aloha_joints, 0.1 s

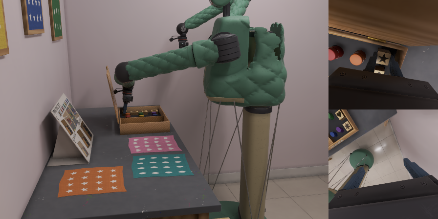R joints 36 137 -49 140 113 -61 12, 321 -586 393, 0 0 -100, 0 -100 0, 110. L joints 77 -5 -103 76 -110 77 -79, 715 -316 50, 17 5 -98, 25 -97 0, 33. Torso joints 746. Base. Camera 223 1929 635, 9 -97 -24, -100 -9 -1
[1.348, -0.092, -1.796, 1.335, -1.925, 1.353, -1.376, 0.30, 0.626, 2.385, -0.863, 2.448, 1.970, -1.066, 0.203, 1.00, 0.746, 0.000, 0.000, 0.000]

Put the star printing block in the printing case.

[1.345, -0.092, -1.798, 1.333, -1.927, 1.349, -1.377, 0.21, 0.626, 2.385, -0.863, 2.448, 1.970, -1.066, 0.203, 1.00, 0.746, 0.000, 0.000, 0.000]
